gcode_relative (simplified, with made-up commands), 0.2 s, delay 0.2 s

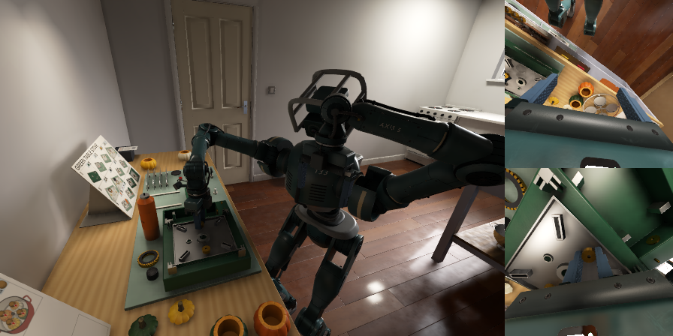R 467 -185 95, 0 0 -100, -81 -58 0, 24. L 309 171 327, 0 0 -100, 0 100 0, 110. Base. Camera 777 419 618, -62 -67 -42, -74 67 2

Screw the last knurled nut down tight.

T1 G91 G1 X0.0 Y0.0 Z0.0 A0.0 B0.0 C-7.3 S0.1
